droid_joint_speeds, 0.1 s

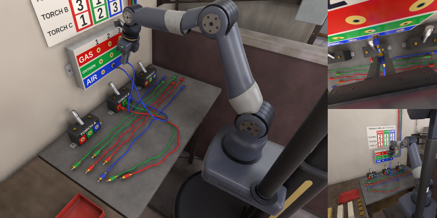R joints 4 39 57 3 67 -10, 664 -32 242, 30 3 -95, 9 -100 0, 15. Torso joints 462. Base. Camera 88 620 748, 35 -63 -69, -86 -51 3

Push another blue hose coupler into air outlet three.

[0.23, 0.27, -0.19, -0.03, -0.08, -0.01, 1.00, 0.001, 0.000, 0.000, 0.00]
